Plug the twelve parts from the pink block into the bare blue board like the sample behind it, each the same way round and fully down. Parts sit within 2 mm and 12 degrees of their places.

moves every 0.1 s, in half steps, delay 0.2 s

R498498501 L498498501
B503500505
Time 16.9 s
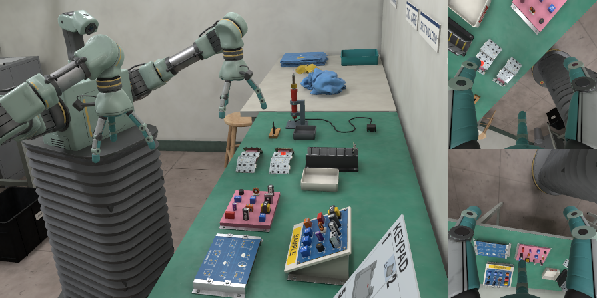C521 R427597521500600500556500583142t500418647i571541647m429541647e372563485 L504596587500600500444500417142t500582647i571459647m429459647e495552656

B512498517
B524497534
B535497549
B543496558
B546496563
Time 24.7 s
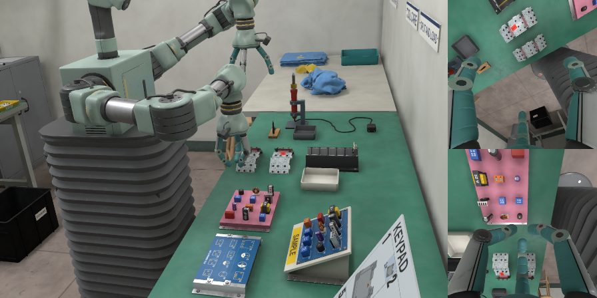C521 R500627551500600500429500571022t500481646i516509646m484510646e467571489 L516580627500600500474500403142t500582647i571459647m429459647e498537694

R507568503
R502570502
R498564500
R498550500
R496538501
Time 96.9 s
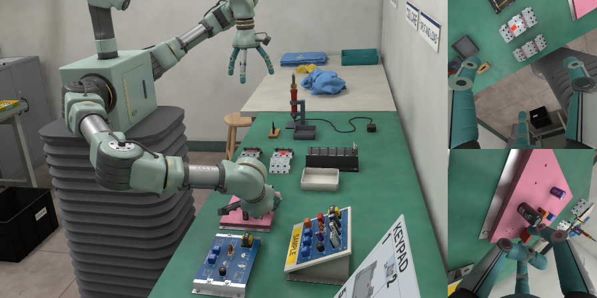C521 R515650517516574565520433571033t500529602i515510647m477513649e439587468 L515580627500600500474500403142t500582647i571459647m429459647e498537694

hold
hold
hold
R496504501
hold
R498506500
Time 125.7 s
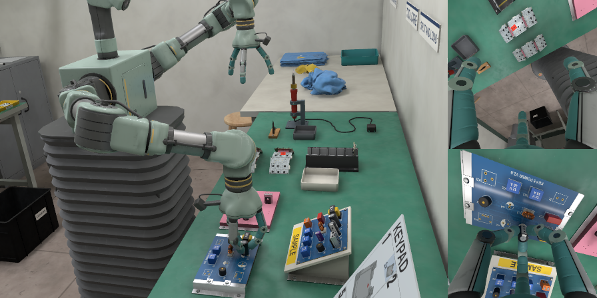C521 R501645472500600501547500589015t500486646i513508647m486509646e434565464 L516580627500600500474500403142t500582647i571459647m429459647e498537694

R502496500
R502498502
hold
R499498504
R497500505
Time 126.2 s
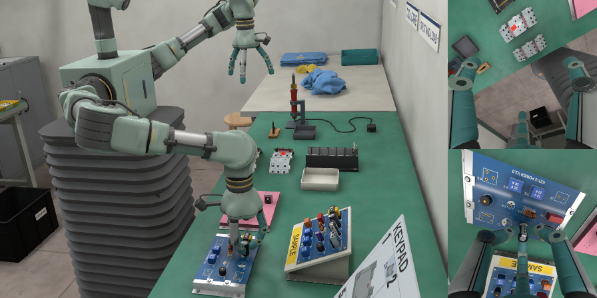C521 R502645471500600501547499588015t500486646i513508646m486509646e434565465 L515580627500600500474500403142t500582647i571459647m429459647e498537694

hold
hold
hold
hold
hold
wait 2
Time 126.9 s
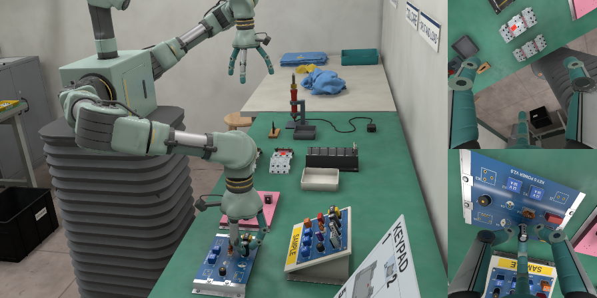C521 R502645472500600501547500588015t500486646i513508646m486509646e434565465 L516580627500600500474500403142t500582647i571459647m429459647e498537694

R498498500
R498500500
hold
R498500502m502498499
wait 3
Rt500501500i498500500m501499500
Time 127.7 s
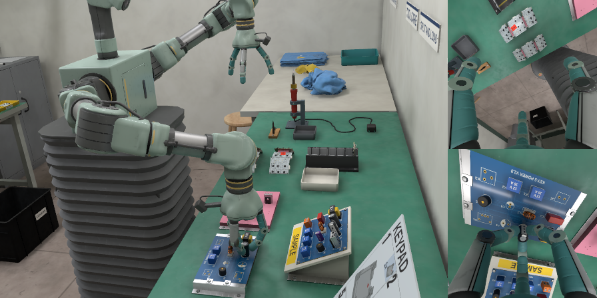C521 R502646472500600501547499588015t500486646i513508646m486508646e434566465 L516580627500600500474500403142t500582647i571459647m429459647e498537694

Rt500501500i501500500m501500500
Rt500498500i501501500m499501500
R498496502t500497500i503501500m498502500
R498492502i502501500
R498486500t500497500i502501500
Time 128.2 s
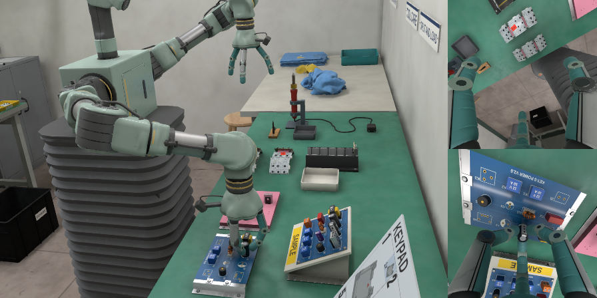C521 R502646472500600501547500588017t500485646i514508647m485509646e434566465 L515580627500600500474500403142t500582647i571459647m429459647e498537694

R498474500m500499500
R498464500m500499500
R497464503t500499500
R497470505498498500500
R497480521498488500500m500501500
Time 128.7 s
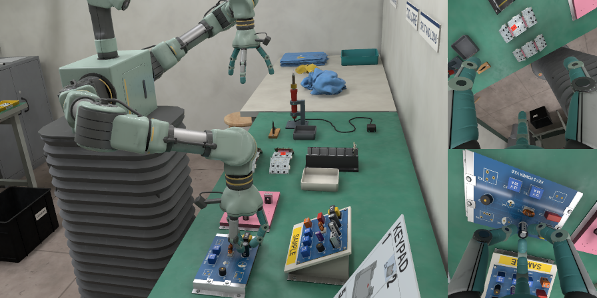C521 R502642472500600501547499588022t500481646i516509647m483509646e433563464 L516580627500600500474500403142t500582647i571459647m429459647e498537694

R494488545500478500500
R493494576500462500500
R491496603500450500500
R488496628500436500500
R486496645500428500500e545484525
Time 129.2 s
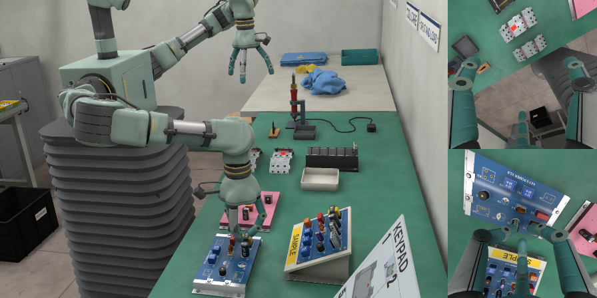C521 R501639480500600500533500594022t500481646i516509647m483510646e435561465 L516580627500600500474500403142t500582647i571459647m429459647e498537694

R483498652500424500500e555480533
R484498653500422500500
R483504643500426500500
R485508633502434500500
R486518608502446500500
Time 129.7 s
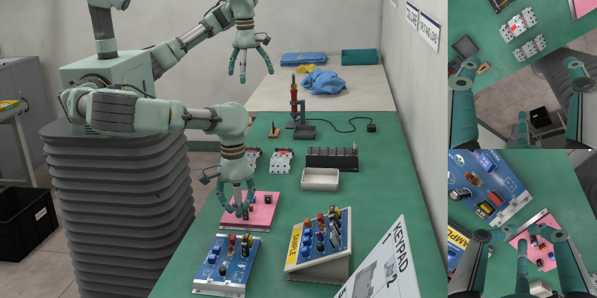C521 R498639510500600499481501598022t500481646i516509647m483510646e445558472 L516580627500600500474500403142t500582647i571459647m429459647e498537694

R490522580502460500500
R493520549500476500500
R495512524500488500500
R497506507
hold
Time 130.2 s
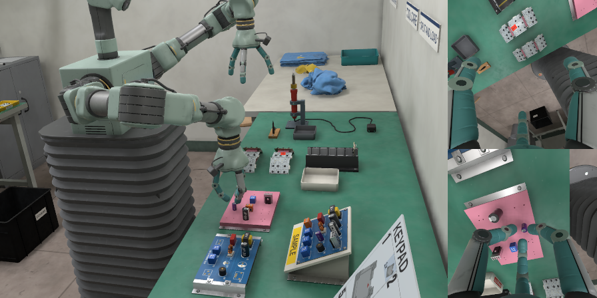C521 R497643528500600500450501587022t500481646i516509647m483510646e454559478 L516580627500600500474500403142t500582647i571459647m429459647e498537694

hold
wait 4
R498498498
hold
hold
hold
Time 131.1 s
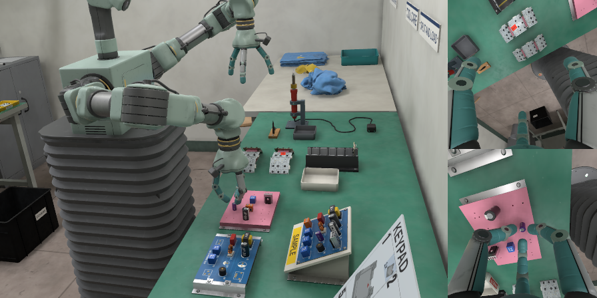C521 R497644529500600500449500586022t500481646i516509647m483510646e454560478 L516580627500600500474500403142t500582647i571459647m429459647e498537694

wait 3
R498504500
R498510500
R498518500
R498520500
R498518500
R498514500
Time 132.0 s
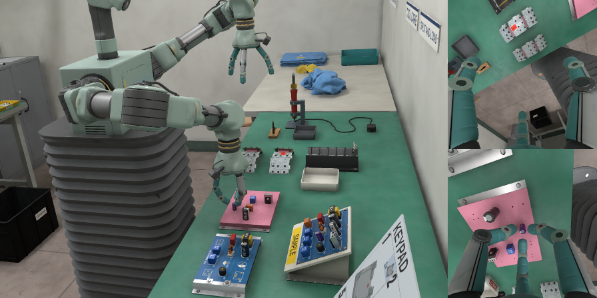C521 R497646528500600500449500586022t500481646i516509647m483510646e455562478 L516580627500600500474500403142t500582647i571459647m429459647e498537694

R498508500
hold
hold
hold
Rt500504500i496498500m503498500
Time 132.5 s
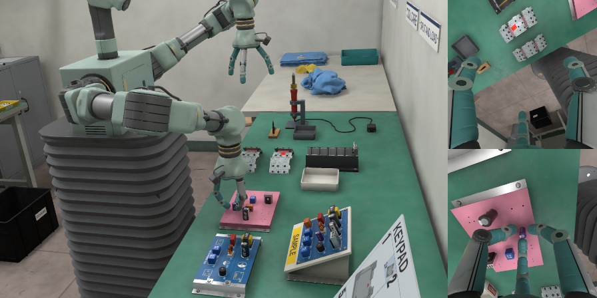C521 R497649528500600500449500586022t500481646i516509647m483510646e455563478 L516580627500600500474500403142t500582647i571459647m429459647e498537694

Rt500505500
Ri495497500m503498500
Rt500505500i495497500m504498500
Rt500505500i495497500m504498500
Ri495497500m504498500
Rt500501500i498499499m501499500
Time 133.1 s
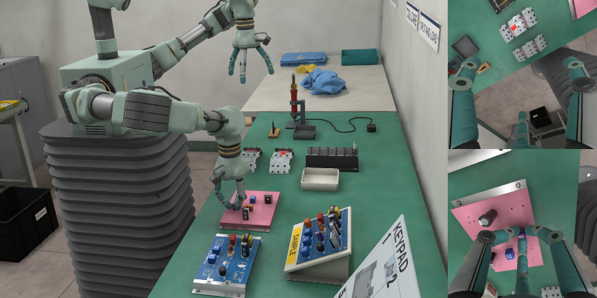C521 R497649528500600500449500586011t500487647i511506647m488508647e455563478 L516580627500600500474500403142t500582647i571459647m429459647e498537694

Rt500502498i496498497m502498498
hold
R498494500i497498498
R498486498500498500500t500502499
R495472489500484500500
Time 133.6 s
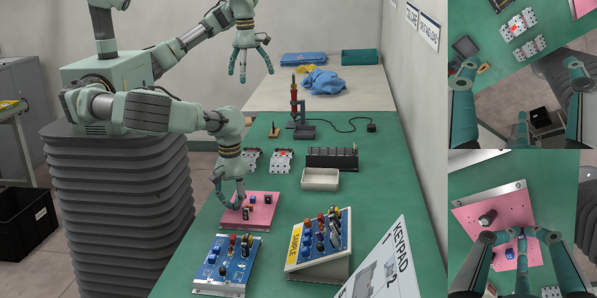C521 R497649528500600500449500586009t500488646i510506647m488507646e455563478 L516580627500600500474500403142t500582647i571459647m429459647e498537694

R494460475500464500500
R492446457500438500500
R493440442500416500500
R492452428500398500500
R492472420500384500500e453468476
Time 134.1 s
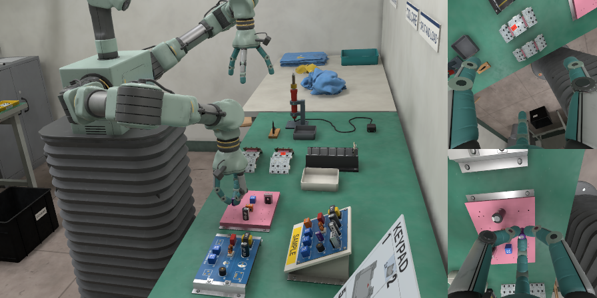C521 R496641522500600500426500567009t500488646i510506647m488507646e450557475 L516580627500600500474500403142t500582647i571459647m429459647e498537694

R489490414500376500500
R490496412498372500500
R488498410498370500500
R490498412498370500500
R488498412500370500500
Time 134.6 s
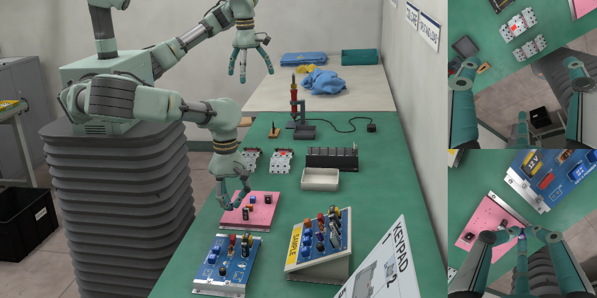C521 R494638505500600500401500486009t500488646i510506647m488507646e439552469 L516580627500600500474500403142t500582647i571459647m429459647e498537694

R490498412500370500500
R490496412500370500500
R490496412498370498500e473496490
R489496414498372498500e473498490
R489496416498376498500e472514486
